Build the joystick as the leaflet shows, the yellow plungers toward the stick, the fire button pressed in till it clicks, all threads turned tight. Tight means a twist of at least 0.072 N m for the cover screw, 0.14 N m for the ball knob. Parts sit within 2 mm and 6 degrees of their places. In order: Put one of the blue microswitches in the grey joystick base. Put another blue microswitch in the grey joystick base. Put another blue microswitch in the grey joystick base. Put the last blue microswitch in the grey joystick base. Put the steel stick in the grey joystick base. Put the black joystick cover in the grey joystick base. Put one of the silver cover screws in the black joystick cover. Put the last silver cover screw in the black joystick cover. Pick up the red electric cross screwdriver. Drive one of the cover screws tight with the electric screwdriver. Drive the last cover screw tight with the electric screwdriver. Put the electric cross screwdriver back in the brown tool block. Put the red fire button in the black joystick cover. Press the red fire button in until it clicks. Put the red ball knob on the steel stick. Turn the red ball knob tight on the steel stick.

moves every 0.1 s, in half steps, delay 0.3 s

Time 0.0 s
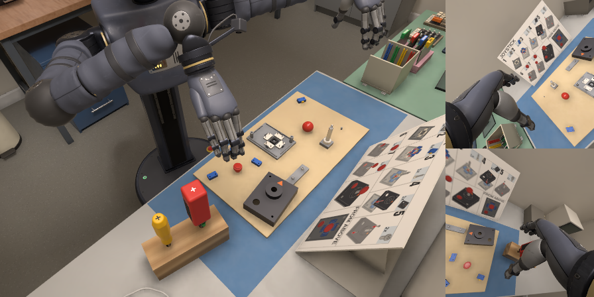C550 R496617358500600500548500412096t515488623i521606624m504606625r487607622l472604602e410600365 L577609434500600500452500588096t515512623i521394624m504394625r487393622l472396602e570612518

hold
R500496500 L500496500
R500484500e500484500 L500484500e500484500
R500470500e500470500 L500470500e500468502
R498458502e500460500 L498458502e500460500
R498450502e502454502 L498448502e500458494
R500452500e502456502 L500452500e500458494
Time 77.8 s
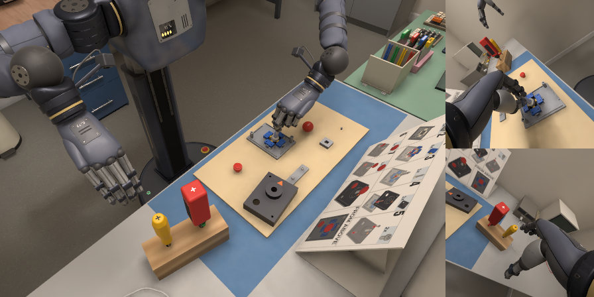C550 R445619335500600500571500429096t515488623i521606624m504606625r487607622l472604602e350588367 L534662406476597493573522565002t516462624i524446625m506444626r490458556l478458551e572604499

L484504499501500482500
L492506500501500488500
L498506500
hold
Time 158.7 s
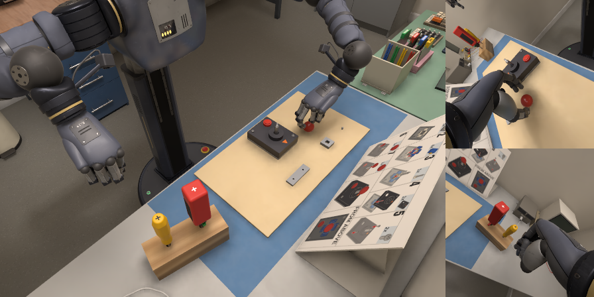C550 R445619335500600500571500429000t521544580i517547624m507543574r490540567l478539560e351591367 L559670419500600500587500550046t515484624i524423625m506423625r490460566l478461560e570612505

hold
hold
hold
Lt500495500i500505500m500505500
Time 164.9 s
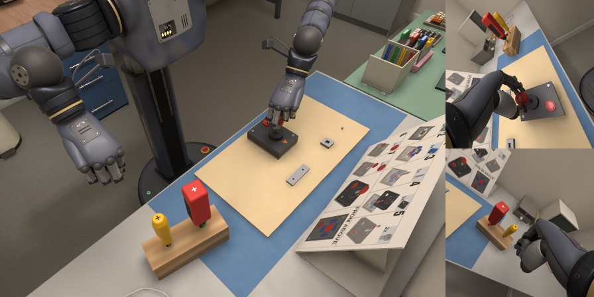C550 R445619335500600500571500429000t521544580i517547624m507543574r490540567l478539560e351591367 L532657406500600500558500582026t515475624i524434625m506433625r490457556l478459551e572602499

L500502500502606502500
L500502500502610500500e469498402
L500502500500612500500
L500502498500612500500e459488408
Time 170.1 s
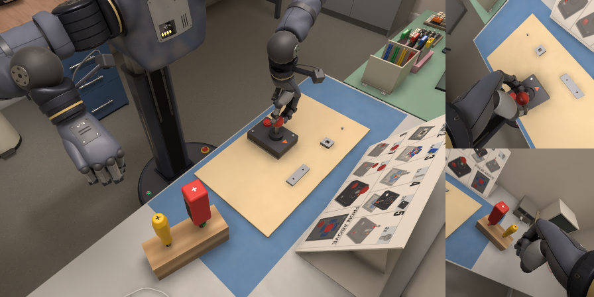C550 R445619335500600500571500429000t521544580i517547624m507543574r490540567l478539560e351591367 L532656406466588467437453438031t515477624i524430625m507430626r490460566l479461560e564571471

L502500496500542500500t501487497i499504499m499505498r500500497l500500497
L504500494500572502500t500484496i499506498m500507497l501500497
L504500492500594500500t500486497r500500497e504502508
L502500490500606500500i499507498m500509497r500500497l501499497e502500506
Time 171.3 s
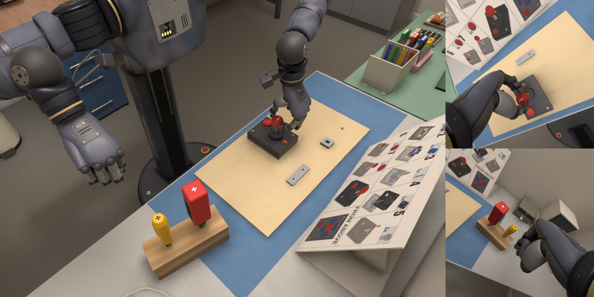C550 R445619335500600500571500429000t521544580i517547624m507543574r490540567l478539560e351591367 L532656405468588535440453565026t516474624i524433625m506433625r490460559l479460553e566574473

L490500503498612500500e500518494
L490500505500612500500e499518490
L492500508500612500500t498486497r500498499l500499499e499518490
L494500508500612500500e500520494
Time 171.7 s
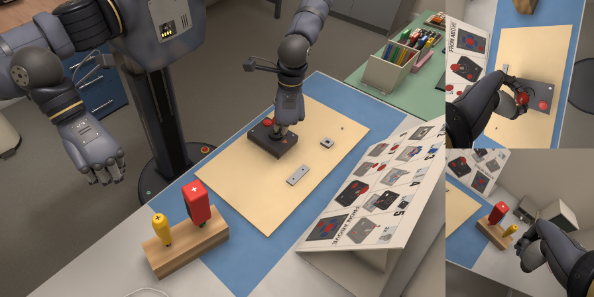C550 R445619335500600500571500429000t521544580i517547624m507543574r490540567l478539560e351591367 L531656405505588547510453588026t516474624i524433625m506432625r490459557l479460552e566577472

L496500510500612502500e500516496
L498500510500612502500e498512494
L499502510500612500500e500508498
L501502510500612500500e500508498
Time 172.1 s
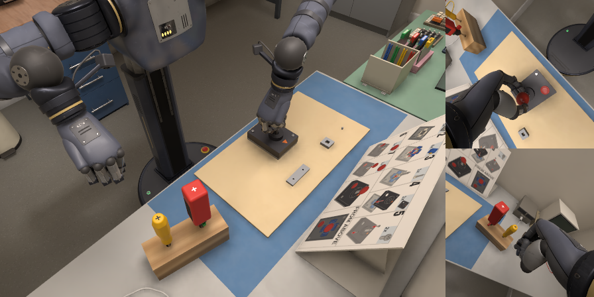C550 R445619335500600500571500429000t521544580i517547624m507543574r490540567l478539560e351591367 L531656405539588527573452550026t515474624i523433625m506432625r490457556l478459551e565581470

L503500510500612500500e502506502
L506502508500612502500e504504506
L508502506500612500500e502502504
L510502506500612500500e504500508
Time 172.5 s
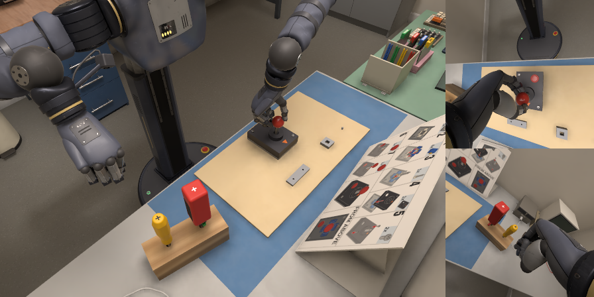C550 R445619335500600500571500429000t521544580i517547624m507543574r490540567l478539560e351591367 L531656406546588488585453477026t514474624i523434625m506433625r490457556l478458551e565583469

L512502505502612500500e504498508
L512502501502610500500e504496508
L510500499502600500500e504496508
L508500498500584500500e502498506
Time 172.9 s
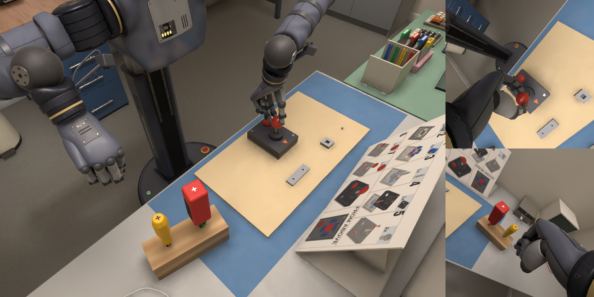C550 R445619335500600500571500429000t521544580i517547624m507543574r490540567l478539560e351591367 L531656407521588457538452421026t514474624i523434625m506433625r490457556l478458551e566584471

L504502498500548500500
L500500500500516500500
L500500500
hold
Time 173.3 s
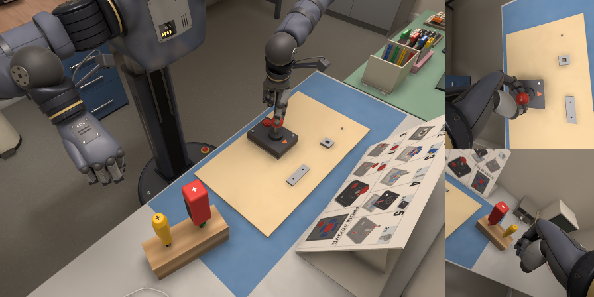C550 R445619335500600500571500429000t521544580i517547624m507543574r490540567l478539560e351591367 L532656406486588455474453416026t514474624i523434625m506433625r490457556l478458551e567583473

Lt500489497i500504499m500505498
L500502500500498498500t500496500i500501500m500502500
L500502500500496498500t500501500i500499500m500499500
L500500500500492500500t500502500i500498500m500498500
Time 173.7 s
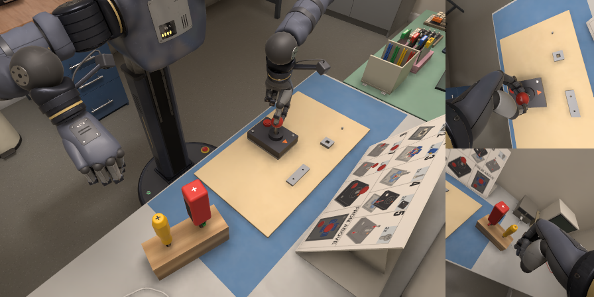C550 R445619335500600500571500429000t521544580i517547624m507543574r490540567l478539560e351591367 L532656406482588456468453418026t514474624i523434625m506433625r490457556l478458551e567583473

L498500500500484500500t500503500i500496500m500496500
L496500500500458500500
L492500502500428500500t500502500m500498500
L490500501500406500500e495502488
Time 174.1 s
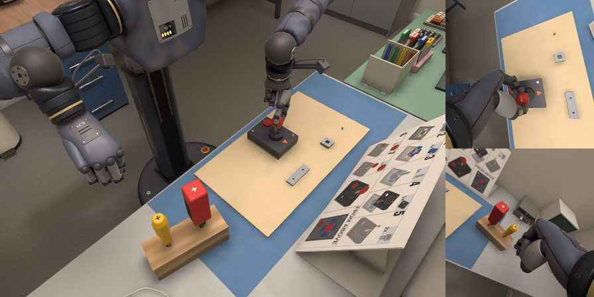C550 R445619335500600500571500429000t521544580i517547624m507543574r490540567l478539560e351591367 L532656407485588455472453417030t514477625i524432625m506431625r490457556l478458551e567583473

L490500499500394500500r500502502l500501502e495498488
L490500496500390500500t501500500i500499500r500501504l500501503e495500488
L490500494500388502500r500501503e496504492
L492500494500388502500r500501502l501502503e500500500
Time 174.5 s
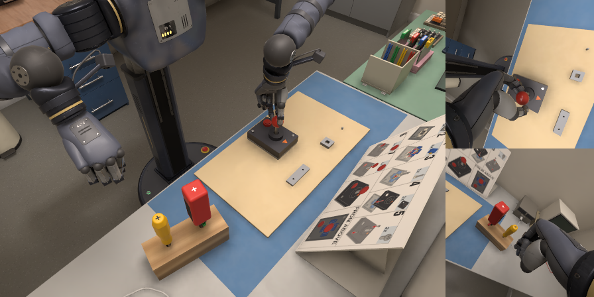C550 R445619335500600500571500429000t521544580i517547624m507543574r490540567l478539560e351591367 L532656407513588455523453415035t514479625i524429625m506428626r490457556l478458551e566584471

L494498494500388500500r500500502l501502503e500498500
L496498492500388498500r500500502
L499500490500390500500t500499500r500500502e500492502
L501500490498390500500r500500502l500500502e500484504
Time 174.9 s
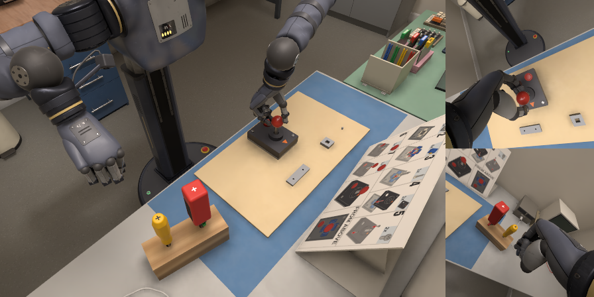C550 R445619335500600500571500429000t521544580i517547624m507543574r490540567l478539560e351591367 L531656406542588480580453461035t515479625i524429625m506428626r490459559l478460554e565584469

L502498490498388500500r500500502e502484508
L506500492500388500500r500500502e503488510
L508500492500388500500r500500502l501500502e502484508
L508500494500388500500r500500502
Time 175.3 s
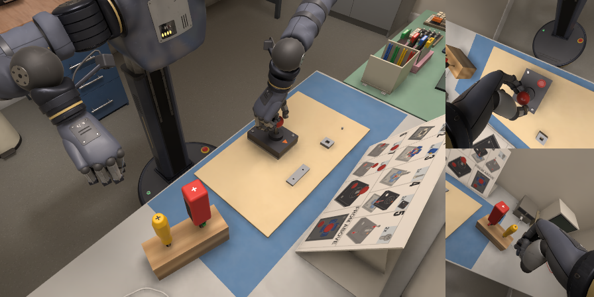C550 R445619335500600500571500429000t521544580i517547624m507543574r490540567l478539560e351591367 L531656405543588519581453535035t515478625i524429625m506428626r490459562l478461557e565582469

L508500496500388500500
L510498499500388500500r500501501e501482510
L510498501500388498500r500501501e500478508
L510500502500388498500e498482504
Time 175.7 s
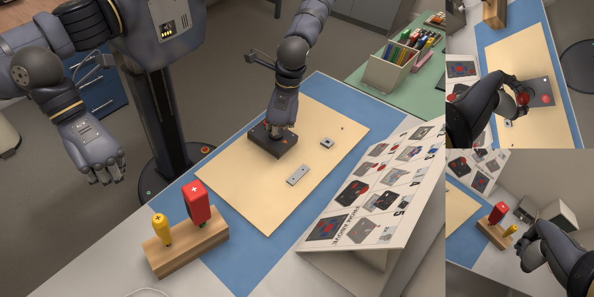C550 R445619335500600500571500429000t521544580i517547624m507543574r490540567l478539560e351591367 L531656405514588545527453584035t515478625i524429625m506428626r490459564l479462559e566579471

L510500504500388500500e498484504
L508500506500388500500e500486506
L508500508500388500500e498488502
L505500510500388500500e496490498
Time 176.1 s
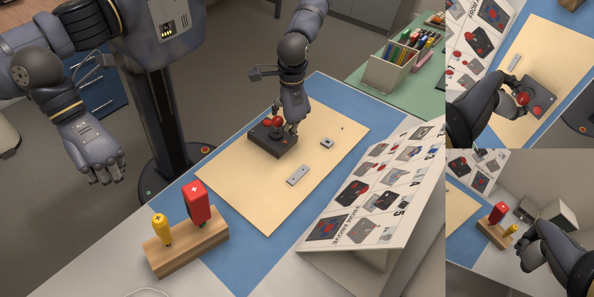C550 R445619335500600500571500429000t521544580i517547624m507543574r490540567l478539560e351591367 L532656405475588540453453575035t515478625i524429625m506428626r490460566l479461559e566575473

L503500510500388500500e494490494
L499500510500388500500e494492492
L498500510500390500500e495496490
L498500508500400500500e495498490
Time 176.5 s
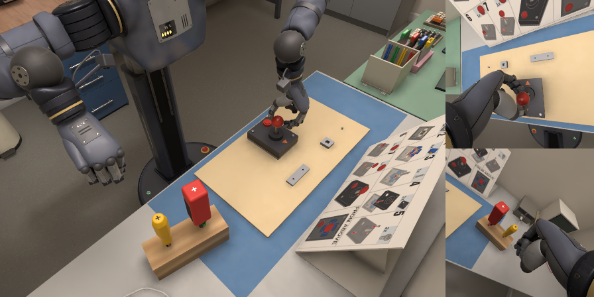C550 R445619335500600500571500429000t521544580i517547624m507543574r490540567l478539560e351591367 L533656405453588507413453514035t515478625i524429625m506428626r490460566l479461559e566572474

L496500506502416500500e496498492
L498500504502452500500
L500500502500484500500
hold
